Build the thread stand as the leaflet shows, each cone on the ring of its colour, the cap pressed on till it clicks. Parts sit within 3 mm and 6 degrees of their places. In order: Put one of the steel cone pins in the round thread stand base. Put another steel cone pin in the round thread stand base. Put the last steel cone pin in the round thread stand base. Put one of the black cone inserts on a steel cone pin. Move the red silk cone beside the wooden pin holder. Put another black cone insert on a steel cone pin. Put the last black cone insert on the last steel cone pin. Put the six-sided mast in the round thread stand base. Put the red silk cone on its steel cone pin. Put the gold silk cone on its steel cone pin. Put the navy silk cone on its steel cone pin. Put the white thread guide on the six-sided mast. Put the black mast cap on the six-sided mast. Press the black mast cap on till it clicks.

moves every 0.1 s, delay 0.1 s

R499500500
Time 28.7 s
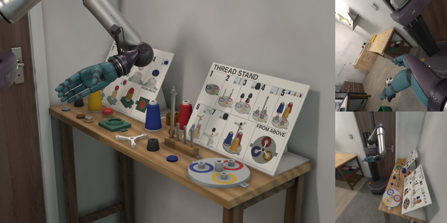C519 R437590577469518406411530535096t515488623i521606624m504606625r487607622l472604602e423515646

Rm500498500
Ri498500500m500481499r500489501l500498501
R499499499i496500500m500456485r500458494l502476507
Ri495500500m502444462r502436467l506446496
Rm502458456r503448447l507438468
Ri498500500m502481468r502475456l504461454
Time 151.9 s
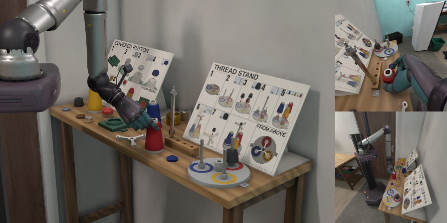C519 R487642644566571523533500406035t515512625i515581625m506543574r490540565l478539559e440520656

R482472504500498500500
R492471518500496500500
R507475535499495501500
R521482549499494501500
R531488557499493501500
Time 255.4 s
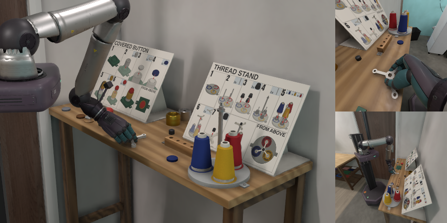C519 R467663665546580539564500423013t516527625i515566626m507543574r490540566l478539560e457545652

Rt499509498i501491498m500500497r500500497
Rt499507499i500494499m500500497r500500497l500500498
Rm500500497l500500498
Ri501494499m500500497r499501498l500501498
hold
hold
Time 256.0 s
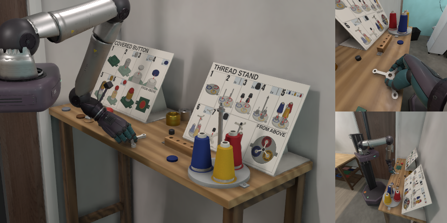C519 R467663665546580539564500423012t516527625i515565626m507544569r490540561l479540555e457545652

R500487499
R501474498
R506460493500501500500
R512454487
R524453475
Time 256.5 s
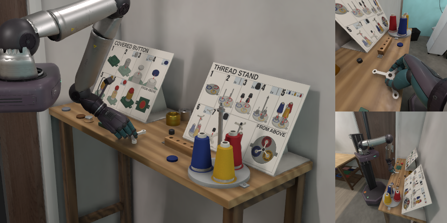C519 R467658665546580539564500423012t515527625i515565626m507544568r490541560l479540555e457539650

R535455466500500500500
R543457458
R547459454
R548460453
R548461452
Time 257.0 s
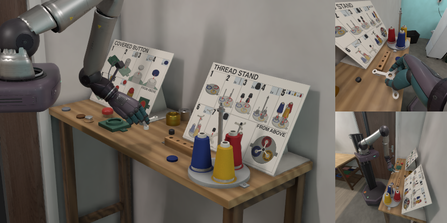C519 R480641653546580538564500423012t515527625i515565626m507544568r490541560l479540555e460519634

R548461452t502507499
R548461451
R548460452
R548460452
R548460452
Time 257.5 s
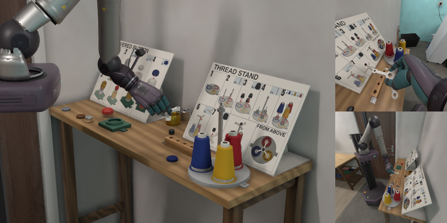C519 R499626635546580538564500423012t516528625i515566626m507544568r490541560l479540555e457502614

R549460452
R549461452
R549461452500501499500
R548460452
R548460452
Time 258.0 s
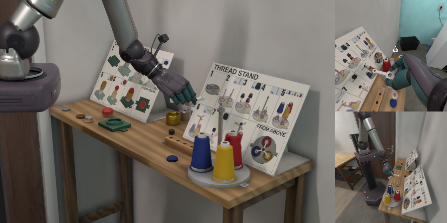C519 R518611617546580538564500423012t516528625i515566626m507544568r490541560l479540555e448491599

R547463453
R544469456
R534484466
R522499477
R510508488
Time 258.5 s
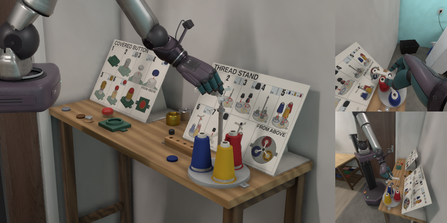C519 R536599600547580538563500422012t516528625i515566626m507544568r490541560l479540555e443487592

R504508494
hold
hold
Rt500507498
hold
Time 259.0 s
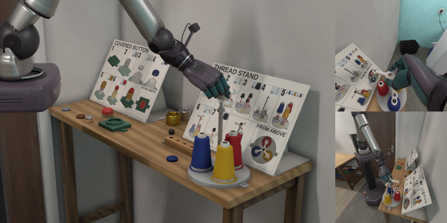C519 R539601598547580538563500423012t516528625i515566626m507544568r490541560l479540555e446489590

hold
hold
hold
R499501499498501501500
R499502499497502501500
R499504500
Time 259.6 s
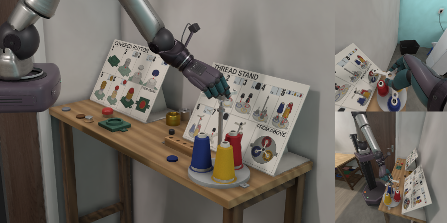C519 R539601597547580538563499422012t516528625i515566626m507544568r490541560l479540555e446489590

R499506500
R499509499
R499512499
R499512499
R499510500
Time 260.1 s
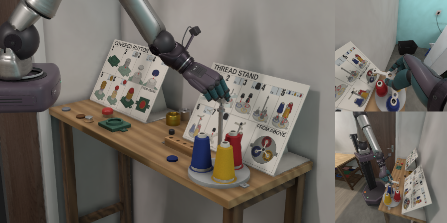C519 R539604597547581535562498421012t516528625i515566626m507544568r490541560l479540555e448491592

R499508499
R499507499
R499507499
R499506500
R499506500
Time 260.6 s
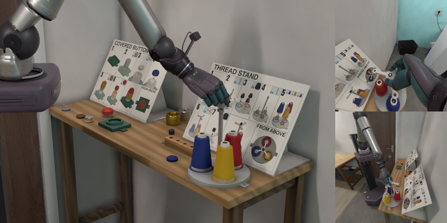C519 R539608597547581535562498421012t516528625i515566626m507544568r490541560l479540555e451493591

R499505500
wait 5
Rt499503499i500496499
Rt499500500i500499500
R499499499t500498500i500502500
Rt500496500i500505500
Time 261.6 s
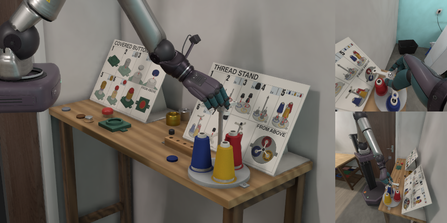C519 R539610597547581535562498421013t516527625i515566626m507544568r490541560l479540555e452494591

Rt500490500i500511500m500500502r500500501l500500501
Rm500499503r500500502l500499502
Rt499494500m500500505l501498503
Ri500501500r500500502l501499503
Rm499501503r500500502
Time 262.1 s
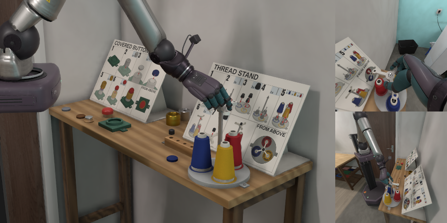C519 R539610597547581535562498421028t516517625i515577626m507543571r490541562l478539556e452494591

Rr500500502l500500502
Rr500500502
R499498500r500500502
R497492499
R494483497
R489476503500499500500
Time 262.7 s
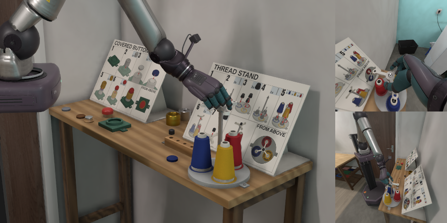C519 R539609597547581535562498421028t515517625i515577626m506544574r490541566l479539559e452494591

R483475514500498500500
R478481531500496500500
R474492546501495500500
R472503556501494500500
R472514561501494500500
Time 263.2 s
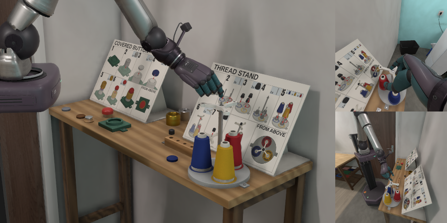C519 R532602606546581537565498424028t515517625i515577626m506544574r490541566l479539559e444488595

R472522561501494500500
R473529559501494500500
R473535557501494500500
R474538555501495499500
R475540554501495499500
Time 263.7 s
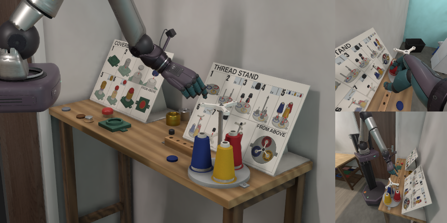C519 R522611630542581541571499429028t515517625i515577626m506544574r490541566l479539559e448491604

R475541554501495499500
R475542553501494500500
R475542553501494500500
R475542553501494500500
R475542553501495500500
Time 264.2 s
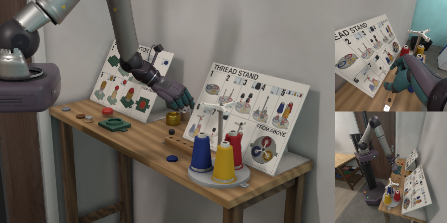C519 R513628651540580545575499434028t515517625i515577626m506544574r490541566l479539559e458504616

R475542553501495500500
R475542553501495500500
R476542551501495499500
R479542548501495499500
R484538539501496499500
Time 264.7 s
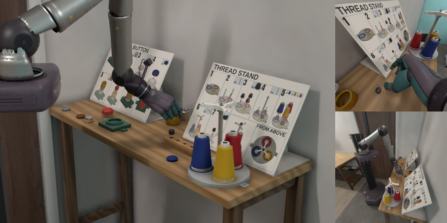C519 R504644672537579548580500439028t515517625i515577626m506544574r490541566l479539559e462520632

R490533528
R496524516
R499516508
hold
hold
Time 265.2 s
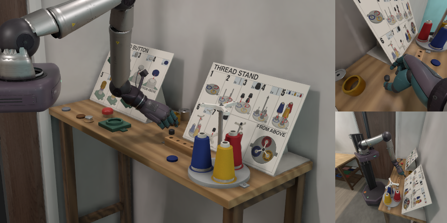C519 R501655681536579550581500442028t515517625i515577626m506544574r490541566l479539559e463533641

R499501500
hold
hold
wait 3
R501506500t500504499i500495499
R503514502t501508499i501490498m500500498r500500498l500501498
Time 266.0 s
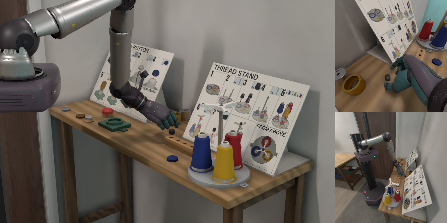C519 R501656682536579550581500442028t515517625i515577626m506544574r490541566l479539559e463535641

R504519503t500503499i500496499m500500501r500499500l501500500
R504519503t500505499i500494499m500500499r500500499l501500499
R502514502t499500500i499500500m500500501r500500501l500500501
R501509501t500504500i500496500m500500499r500500499l500500499
Rt500498501i500503501m500500501r500500501l500500501
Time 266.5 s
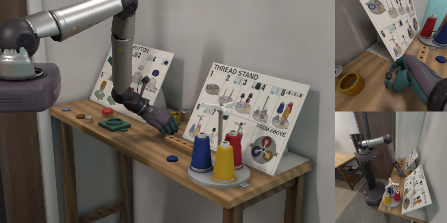C519 R503662683536579550581500442018t515523623i515569625m506544573r490540565l479539559e464541642

R500501500i500503501
hold
Rm500500501
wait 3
Rt500505500i500494500
hold
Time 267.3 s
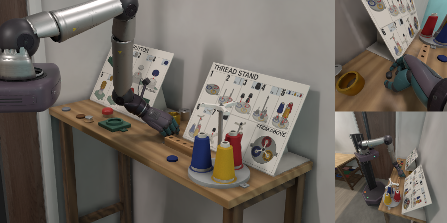C519 R503663683536579550581500442021t515522624i515572626m506543574r490540566l479539560e464542643

Rt500505500i500494500
Rt500504500i500494500
Rt500504500i500494500
Rt500504500i500493500
Rt499502500
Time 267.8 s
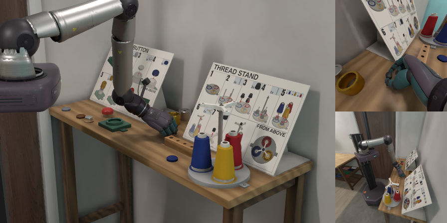C519 R503663683536579550581500442010t515528624i516563626m506543574r490540566l479539560e464542643

Rt500504499i501495498m500500499
Rt500507498i501492497m500500497r500500497l501500497
Rt501508498
Rt501510498i501492498m500500497r500500497
Rm500500497r500500497l500500497
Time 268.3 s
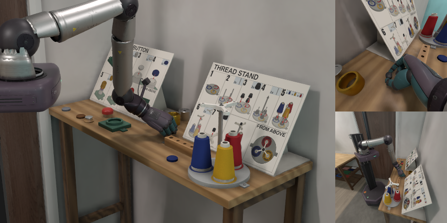C519 R503663683536579550581500442009t515529624i515561625m506544572r490540563l479539557e464542643

Rt500509498m500500497
hold
Ri501491497m500500497r500501497l501501498
hold
hold
R499487499m500500497r500501498l500501499
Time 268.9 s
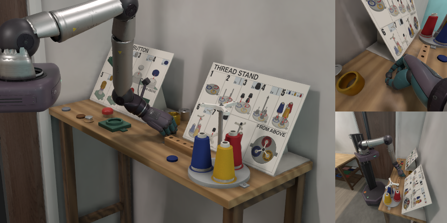C519 R503663683536579550581500442008t515529625i515561626m506544567r490541559l479540553e464542643

R500474498
R502459492
R505451484500501500500
R511448471500502500500
R516448459500503500500
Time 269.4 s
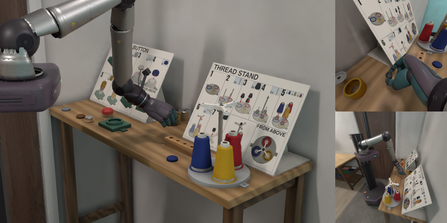C519 R504652681536579550581500441008t515529624i515561626m506544564r490542557l479541552e463533640

R519449450500504500500
R521449445500505500500
R522450444500505500500
R522450443500505500500
R522451443500505500500
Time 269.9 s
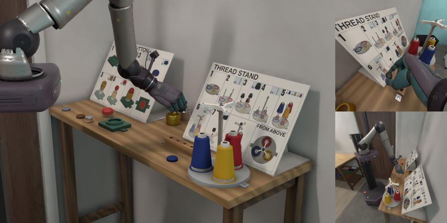C519 R512632662539579548578500437008t515529624i515561626m506544564r490542557l479541552e461513625

R522450442500505500500
R522450442500505500500
R522450443500505500500
R522451442500505500500
R522452442500506500500
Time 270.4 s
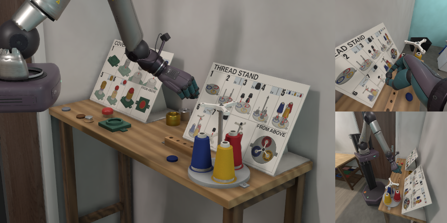C519 R521613640542579545573500432008t515529624i515561626m506544564r490542557l479541552e452496610

R523456440500506500500
R524460437500506500500
R526468434500506500500
R527475432500506500500
R526486433500506500500t502508498i501492498m500501500r499501500
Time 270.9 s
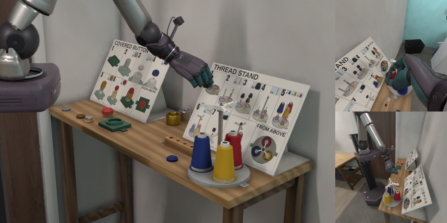C519 R530598617545579542568500427008t515529624i515561626m506544564r490542557l479541552e441486599

R523496439500505500500
R517508454
R510516471
R504516486
R501512494500501499500
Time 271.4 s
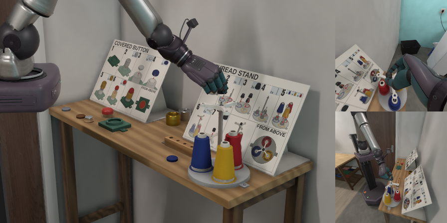C519 R538599598547579539564500423009t516530624i515561626m506545564r490542558l479541552e443487590

hold
hold
hold
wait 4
R499501498
R498502497
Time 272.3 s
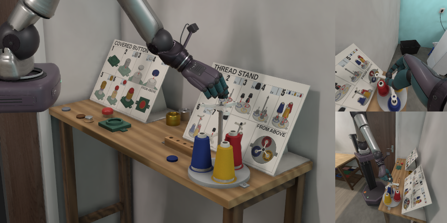C519 R538601597548579539564500423009t516530624i515561626m506545564r490542558l479541552e446489588

R498505496
R498507497
R499508499t500508498i502491498
R499508499
R499507500
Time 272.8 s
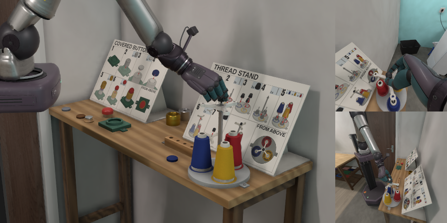C519 R538604596548579539564500423009t516530624i516561626m506545564r490542558l479541552e448490587

R499506499
R499506499
R499505499
hold
hold
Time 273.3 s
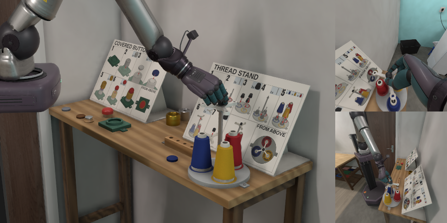C519 R538606596548579539564500423009t515530624i516561626m506545564r490542558l479541552e450492586

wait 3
Rt500504499i500495499
Rt499500500i500499500
Rt500498500i500502500
Rt500496500i500504500
Rt500493500i499510499m500500502r500500502l500500502
Ri499508499m500499505r500500503l500500503
Rt500499500i499504499m500500504r500500504l500499503
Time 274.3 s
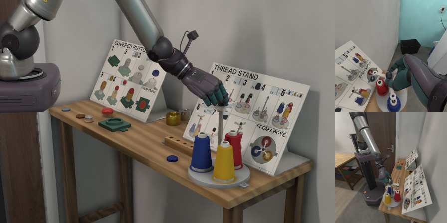C519 R538606596548579539564500423015t515525624i516566626m506545565r490542558l478541553e450492586

Rm500499507r500498505l500500503
Ri500499500l500500502
R499498500i500499500m500499504r500498504l500500502
R499495500m500500502r500500502
R499490500i500499500
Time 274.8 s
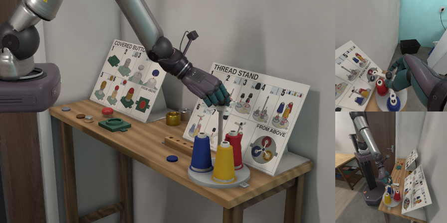C519 R538606596548579539564500423018t515524625i515570625m506543573r490540564l478541557e450492586

R499486499r500500501l501500501
R499485499
R499486499
R499490499l500499501
R499494500
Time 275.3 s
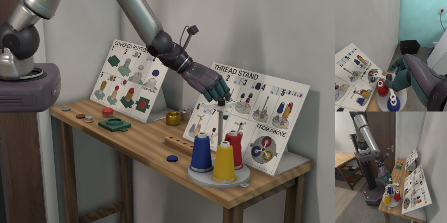C519 R538602596548579539564500423017t515524625i515570625m506543574r490540566l479540558e447490587

R499496500
hold
hold
hold
hold
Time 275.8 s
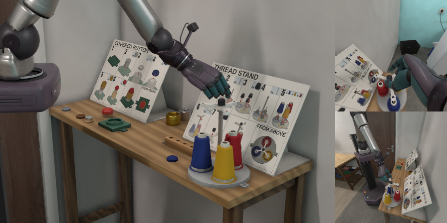C519 R538600597548579539564500423017t515524625i515570625m506543574r490540566l478539559e446489588

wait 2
Rt500505500i500495500
hold
Rt500505500i500495500
Rt500505500i500494500
Rt500504500i500495500
Rt500505500i501494500
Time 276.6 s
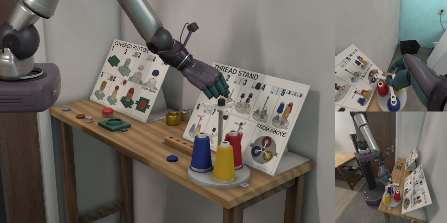C519 R538600597548579539564500423007t515531625i515563626m506543574r490540566l478539559e446489588

Rt500505500i501494500
Rt500505500i501494500
Rt500505500i501494500
Rt500505500i501494500
Rt500505500
